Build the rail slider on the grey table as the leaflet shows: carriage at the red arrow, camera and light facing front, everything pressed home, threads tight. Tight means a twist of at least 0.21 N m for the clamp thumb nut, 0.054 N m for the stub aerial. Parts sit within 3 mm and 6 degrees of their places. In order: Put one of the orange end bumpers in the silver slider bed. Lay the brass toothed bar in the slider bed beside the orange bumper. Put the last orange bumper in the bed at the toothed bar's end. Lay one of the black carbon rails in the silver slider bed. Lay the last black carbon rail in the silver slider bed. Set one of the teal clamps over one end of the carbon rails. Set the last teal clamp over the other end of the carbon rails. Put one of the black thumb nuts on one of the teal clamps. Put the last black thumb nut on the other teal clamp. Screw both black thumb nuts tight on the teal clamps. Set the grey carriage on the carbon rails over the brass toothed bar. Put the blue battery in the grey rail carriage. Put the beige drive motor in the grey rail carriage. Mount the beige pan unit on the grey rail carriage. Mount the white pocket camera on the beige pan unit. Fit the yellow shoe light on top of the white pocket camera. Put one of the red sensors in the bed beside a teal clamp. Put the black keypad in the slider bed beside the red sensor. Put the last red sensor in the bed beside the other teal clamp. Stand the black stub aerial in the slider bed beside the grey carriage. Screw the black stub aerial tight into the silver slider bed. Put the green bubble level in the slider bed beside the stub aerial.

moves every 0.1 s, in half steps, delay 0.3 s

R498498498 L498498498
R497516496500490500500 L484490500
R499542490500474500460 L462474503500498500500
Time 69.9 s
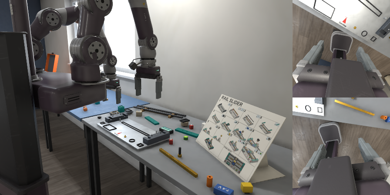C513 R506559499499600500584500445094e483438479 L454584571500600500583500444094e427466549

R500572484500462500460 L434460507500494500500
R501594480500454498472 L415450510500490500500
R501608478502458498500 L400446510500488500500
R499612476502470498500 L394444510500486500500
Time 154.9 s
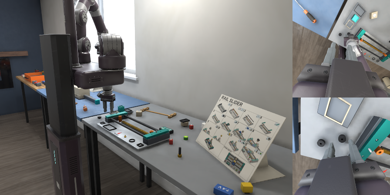C513 R435626651500600500595500467042e445513611 L428544678500600499585499447032e414435634

hold
hold
hold
R500498498502500500508
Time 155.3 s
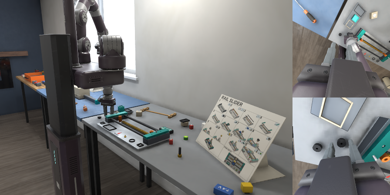C513 R436633650500600499595500467042e446519610 L428544678500600499585499447032e414435633

hold
hold
hold
R500490498
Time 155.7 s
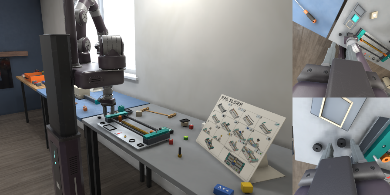C513 R436633650500600500595500467050e446519610 L428544678500600499585499447032e414435634

R500474498
R500464498
R501462496
R501470496
hold
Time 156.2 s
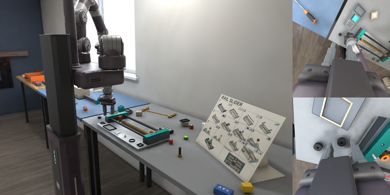C513 R436631650500600500595500467050e445516611 L428544678500600499585499447032e414435634

R500496498
hold
hold
R500498498500484500500
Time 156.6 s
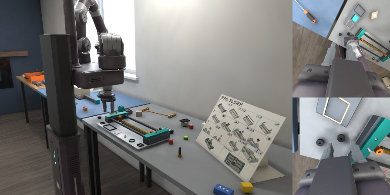C513 R436625650500600500595500467050e445510611 L428544678500600499585499447032e414435634

R500498498500468500492
R502500498500464500500
R502500498500468500500
R500498498500480500500
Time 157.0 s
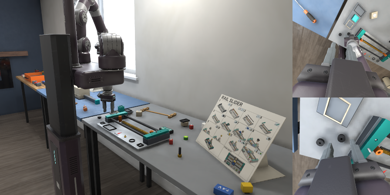C513 R436625650500600500597500475050e445510611 L428544678500600499585499447032e414435633

R500498498
hold
hold
hold
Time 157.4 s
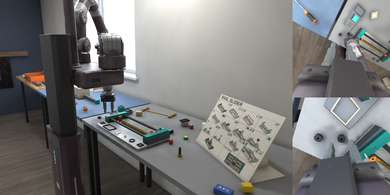C513 R436625650500600500600500494042e446511611 L428544678500600499585499447032e414435634

hold
R499526496
R500552498
R500542498
R500514498
hold
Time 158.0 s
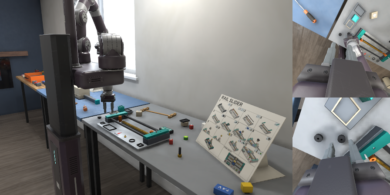C513 R436627650500600500600500494042e446513611 L428544678500600499585499447032e414435634

hold
R500498498500500500508
hold
hold
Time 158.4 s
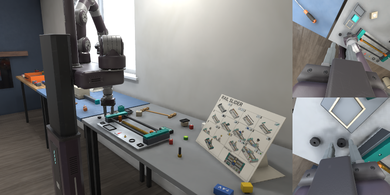C513 R436633650500600500600500494042e446519610 L428544678500600499585499447032e414435633

hold
R502496498
R502484498
R500470498
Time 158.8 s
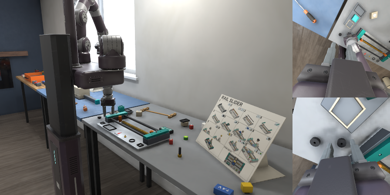C513 R436633650500600500600500494050e446519610 L428544678500600499585499447032e414435634

R499464496
R500466498
R500478498
hold
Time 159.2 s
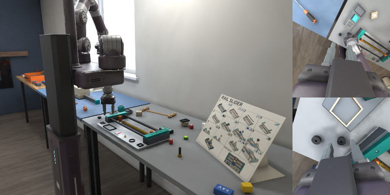C513 R436629650500600500600500494050e446516611 L428544678500600499585499447032e414435634

hold
hold
R502504498 L499502496
R502516498e499516504 L499516496e500516502
R500530498e499530504 L500532498e500534502
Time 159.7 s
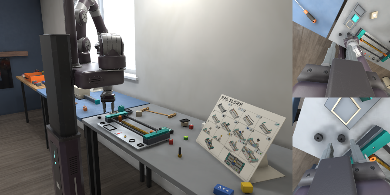C513 R436626650500600500600500494050e446511611 L428544678500600499585499447032e414435634

R499538496e498538502 L502538498e500542498
R500532498e500534500 L502532498e499536496
R500520498 L499518496e500522498
hold
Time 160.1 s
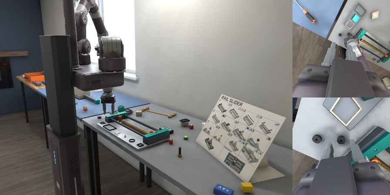C513 R436631650500600500600500494050e445516612 L428550678500600499585499447032e414441634

hold
hold
hold
R500514498500500500493
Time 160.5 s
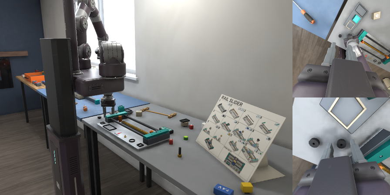C513 R436634650500600500600500494050e445519612 L428553678500600499585499447032e414444633

R502528498500502500460
R502522498500502500460
R502508498502500500475
hold
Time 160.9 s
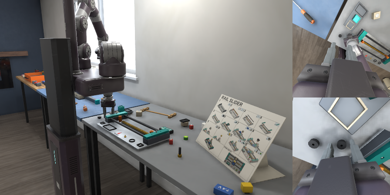C513 R436637650500600499600500493026e445522611 L428553678500600499585499447032e414444633

hold
hold
L502498500
hold
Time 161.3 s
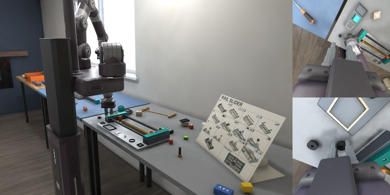C513 R436637650500600500600500493025e445523611 L428553678500600499585499447032e414444634

hold
R505478493
R512444484 L501504496502500500510
R530416466 L508522483502498500500
R549408443 L516548468500494500500
R563412427 L522574455500488500500
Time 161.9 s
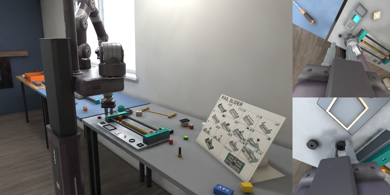C513 R436634650500600500600500493025e446516612 L428553678500600499585499447034e414444634

R571424418 L525594446500482500500
R575432415 L521604445500478500500
R577434415 L513608448502474500500
R577436413498504498500 L500612456502472498500
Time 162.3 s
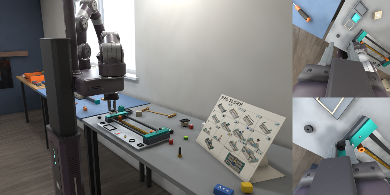C513 R445618640500600501600500493025e451497610 L431563672500600500587500451042e417447637

R576438409498508498500 L483614462502472498500
R574438409498516500500 L464610471502474500500e512600569
R575436411498524500500 L451606481502474500500e494604572
R577436411496530499500 L444604488502476498500e473608566
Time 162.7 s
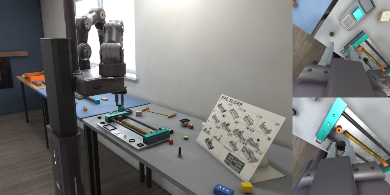C513 R463602620500600501600500491025e465475600 L433590661500600499595500470042e428466652

R576438409496534499500e559436433 L440600492502480500500
R576438409498538500500 L451584493502486500500
R577436411498540500500 L465562493502490500500
R576438409498544500500 L481534495
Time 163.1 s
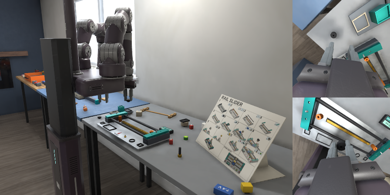C513 R477590605500600501597501476025e475464590 L424611658500600499599500486042e426483664

R578438407498546498500
R576438407498546498500e512456397
R576438409496546499500
R574436409496544499500
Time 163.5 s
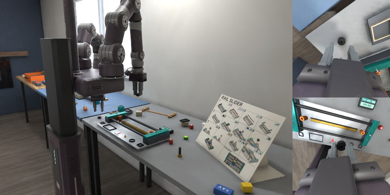C513 R495575585499600501584501445025e487448566 L417625657501600499600499494042e419499670

R575436411496542499500
R575438411496540499500
R576438409496538499500
R578444408496534499500
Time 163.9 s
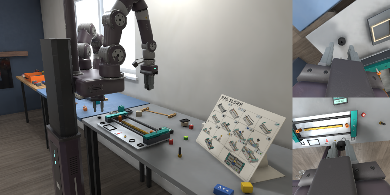C513 R511562566499600502562502421025e485441547 L417625657501600500600499494042e419499670

R577458411496530499500
R563492427496522499500
R543522448496514499500
R521524473498506498500
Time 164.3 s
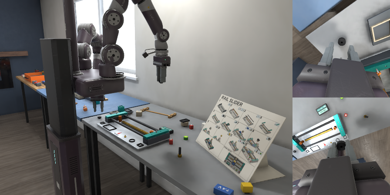C513 R525551550499600502541502409025e484438539 L417625657501600500600499494042e419499670

R505510489
hold
hold
hold
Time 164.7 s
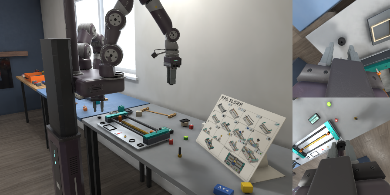C513 R535552539499600500530501405025e491441536 L417625657500600500600500494042e419499670

hold
hold
L500500500
hold
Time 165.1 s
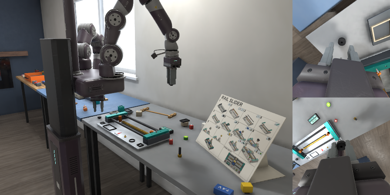C513 R535552539500600500531500405025e491441536 L417625657500600500600500494042e419499670

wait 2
L501526496
L503554495
L504560497
L500548498
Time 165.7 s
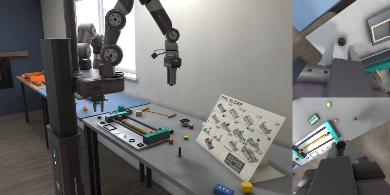C513 R535552539500600500531500405025e491441536 L417625657500600500600500494042e419499670

L498528498
hold
L500498498
L500498498500500500460
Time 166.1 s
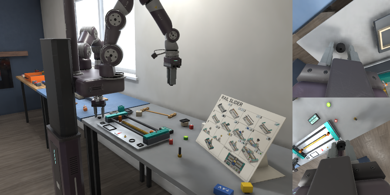C513 R535552539500600500531500405025e491441536 L417636657500600499600500494042e421511671

L500498498500500500460
L500498500500500500470
hold
hold
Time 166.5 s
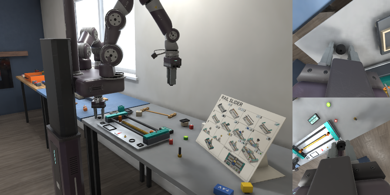C513 R535552539500600500531500405025e491441536 L417638657500600500600500494026e421512671

hold
L502472498500486500500
L506444499500468500500
L516436500500444500500
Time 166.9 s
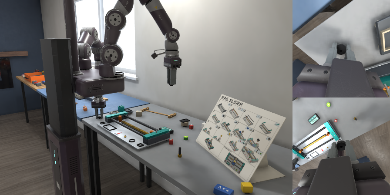C513 R535552539500600500531500405025e491441536 L417638657500600500600500494026e421512671

L526440500500422500500
L532446500500410500500
L532452500500406498500
L535452501500406498500
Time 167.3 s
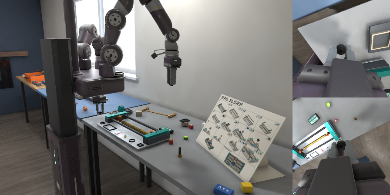C513 R535552539500600500531500405025e491441536 L420627657500600500597500524026e423503670

L535452501498410498500
L535456501498426498500
L532464500500446500500
L520478499500472500500
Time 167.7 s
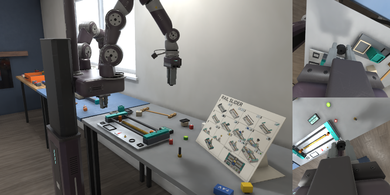C513 R535552539500600500531500405025e491441536 L428615657500600500553500585026e431488664

hold
L500498500500498498500
L498500500
hold
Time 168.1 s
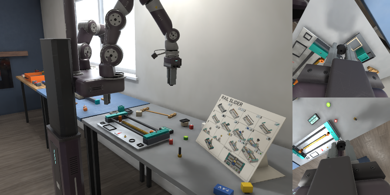C513 R535553539500600500531500405025e491441536 L433610657500600500530500595026e435483660

hold
hold
B500496500
B499483500
B498468500
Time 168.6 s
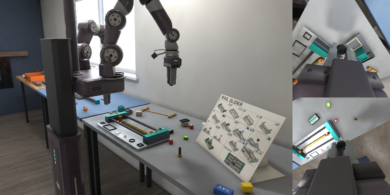C513 R535552539500600500531500405025e491441536 L433610658500600500530500595026e434483660

B498457500
B498456500
B499463500
B499477500
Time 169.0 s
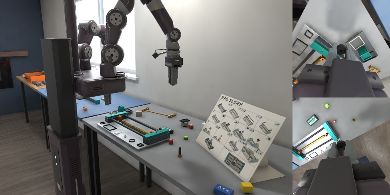C513 R538552535501600499531499405025e495441530 L436611653501600499530501595026e438483655

hold
hold
hold
hold
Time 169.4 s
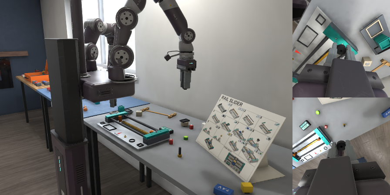C513 R550553519499600501530501405025e503441518 L447610638500600501530500595026e447483642

hold
hold
hold
hold
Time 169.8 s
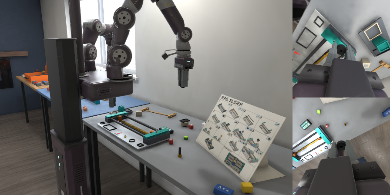C513 R548552521500600500531500405025e504441518 L445611640500600500530500595026e447483642

hold
R476520503500480500500 L508512501500474500500
R456544504500458500500 L522522499500450500500
R445560508500434500500 L526528500500442500500
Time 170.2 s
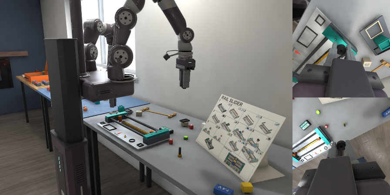C513 R548553520500600500530500405025e504441518 L446610639500600500530500595026e447483642

R441566508500416500500 L522526501500446498500
R439566510500410500500 L512516500500466498500
R441566512500408500500
R440574520500416500500
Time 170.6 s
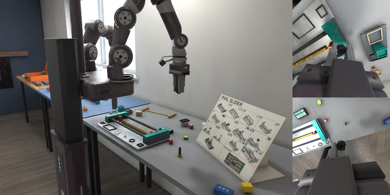C513 R539563522500600500563500422025e508444519 L450615640500600499496500600026e452489643

R440584532500424500500
R453578537500420498500
R468564535500412498500
R477554537502406500500
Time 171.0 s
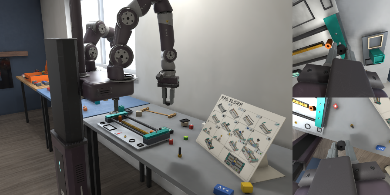C513 R528576525499600500595501470025e516450523 L451617640500600500486501599026e452490643

R481552541502406500500
R486552546502406500500
R491554552502406500500
R494560559500406500500
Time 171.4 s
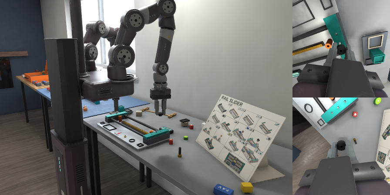C513 R520593534500600499591501541025e526467539 L451617640500600500486501599026e452490643

R495568565502410500500
R494566557502428500500
R496556543502448500500
R499532524502472500500
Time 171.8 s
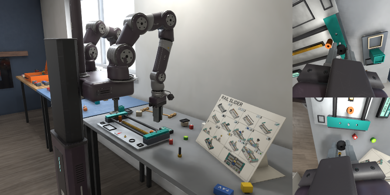C513 R518604544500600499550501586025e527477551 L451617640500600500486500599026e452490643

R499510508
R500500500
hold
hold
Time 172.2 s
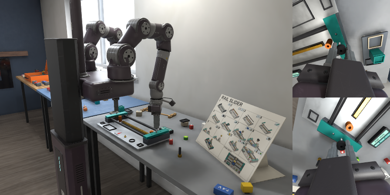C513 R517616554500600499511501599025e526489561 L451617640500600499486501599026e452489643

hold
L500500498
R498504498 L501504496
R497506496500500502500 L503506494
R497506496500494502500 L505506493500494500500
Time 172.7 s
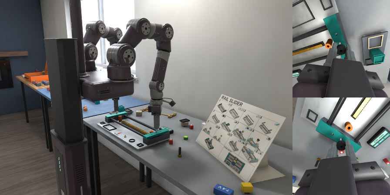C513 R517616554500600499512501599025e526489561 L451617640500600499486501599026e452490643

R498506498500480502500 L503504495500480500500
R498506500500468500500 L499504496500468500500
R498504498500464500500 L498506498500464500500
R500504498500464500500 L498506498500464500500
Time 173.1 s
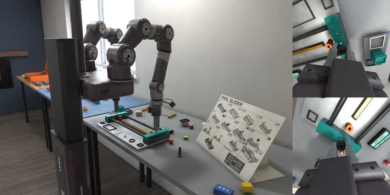C513 R517617553499600499508501600025e526491561 L452618639500600499483501599026e454491642

R500506498502464500500 L498504498500464500500
R500506498502464500500 L500504498500462500500
R500508500500464500500 L500510498500462500500
R500510500500468500500 L500514498500468500500
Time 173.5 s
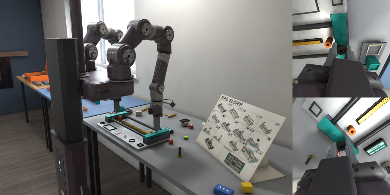C513 R517619554499600499485501599025e527492562 L452620639500600499461501592026e454492643

R500498500500502500500 L500500500500502500500
hold
hold
hold
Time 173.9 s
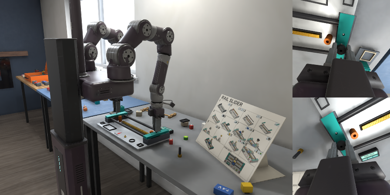C513 R517621554499600499460500592025e527494562 L452620639500600500438500578026e454493643

hold
hold
R500486498 L498498498
R500474498
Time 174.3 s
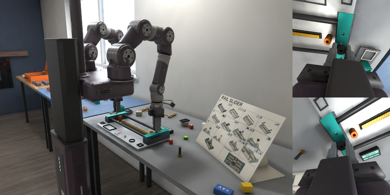C513 R517620554499600499466500594025e527493562 L452620639500600500443500582025e454493643

R500480500
R498492498
hold
hold
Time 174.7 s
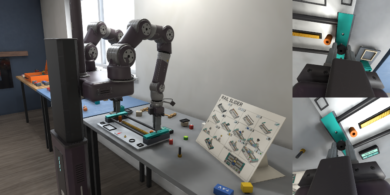C513 R517617554499600500466500594025e526490561 L452620639500600499443501582025e454493643

L500490498
L500482498
L498484498
hold
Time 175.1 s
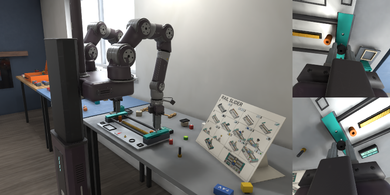C513 R517616554499600499466500594025e526490561 L452619639500600499443500582025e454492643

hold
hold
L500496498500484500500
L500494498500470500500
L500496498502478500500
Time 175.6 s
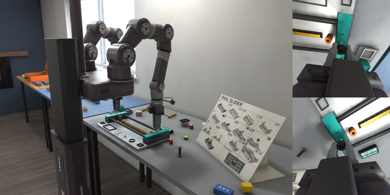C513 R517616554499600499466500594025e526490561 L452617639500600499443501582025e454490642

hold
L500498498
hold
hold
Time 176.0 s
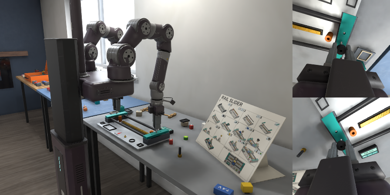C513 R517616554499600499466500594025e526490561 L452617639500600500432500573025e454490642

L498498498500502500500
L498498498500506500500
hold
hold
L500498498500502498500
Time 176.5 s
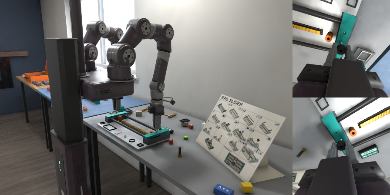C513 R517616554499600499466500594025e526490561 L452617639500600500433500574025e454490642

L500498498500504498500
hold
hold
hold
